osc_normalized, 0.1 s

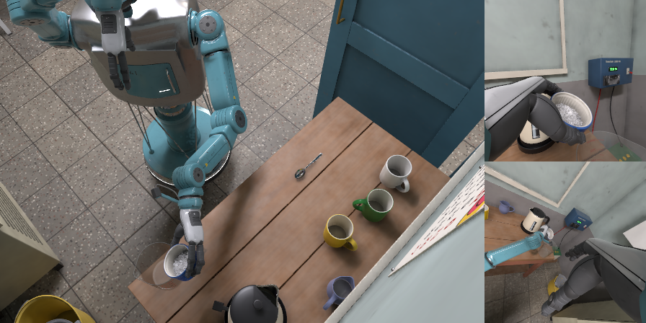R 402 82 1307, 0 0 -100, 100 0 0, 96, tips 15 -12 123, 21 106 124, 4 106 125. L 804 191 1009, 69 -35 -64, -68 -61 -40, 80, tips 16 0 125, 21 -96 125, 4 -95 125. Camera 1045 405 2048, -46 -5 -89, -2 100 -5

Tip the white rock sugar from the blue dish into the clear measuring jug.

[0.000, 0.000, 0.000, 0.000, 0.000, 0.000, -1.00, 0.000, 0.000, 0.000, 0.000, 0.000, 0.000, 0.000, 0.000, 0.000, 0.002, -0.006, 0.005, 0.045, -0.010, 0.000, -0.35, 0.000, 0.000, 0.000, 0.000, 0.000, 0.000, 0.000, 0.000, 0.000]
